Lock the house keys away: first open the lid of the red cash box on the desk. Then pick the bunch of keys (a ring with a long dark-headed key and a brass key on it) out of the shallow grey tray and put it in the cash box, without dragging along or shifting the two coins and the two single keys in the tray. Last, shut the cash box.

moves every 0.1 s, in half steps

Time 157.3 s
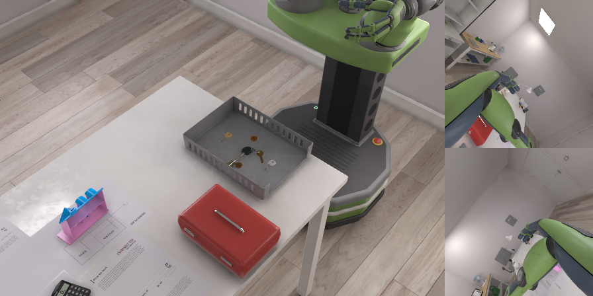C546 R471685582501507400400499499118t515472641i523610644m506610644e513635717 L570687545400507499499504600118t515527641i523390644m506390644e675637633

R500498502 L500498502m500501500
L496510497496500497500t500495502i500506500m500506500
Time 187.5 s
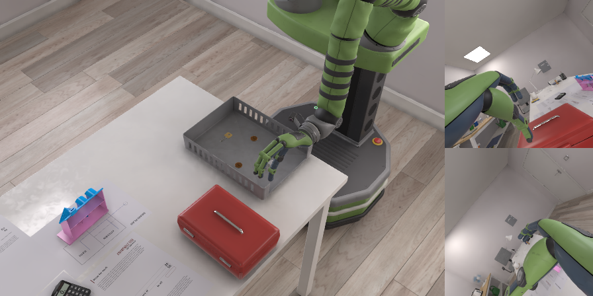C546 R471685582501507400400499499118t515472641i523610644m506610644e513635717 L523782499446564445545577546069t515501645i523417644m506417644e582679569

hold
hold
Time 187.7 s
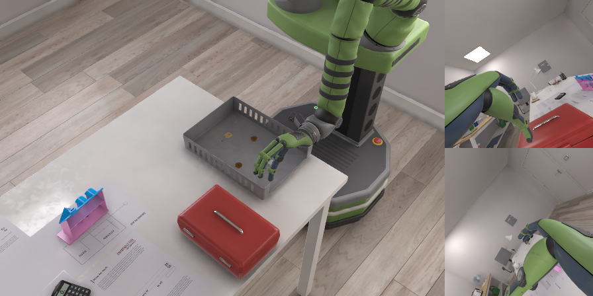C546 R471685582501507400400499499118t515472641i523610644m506610644e513635717 L523782499446564445545577546069t515501645i523417644m506417644e582679569

hold
hold
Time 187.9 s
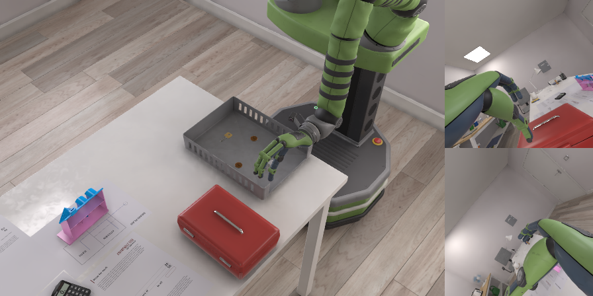C546 R471685582501507400400499499118t515472641i523610644m506610644e513635717 L523782499446564445545577546069t515501645i523417644m506417644e582679569

done
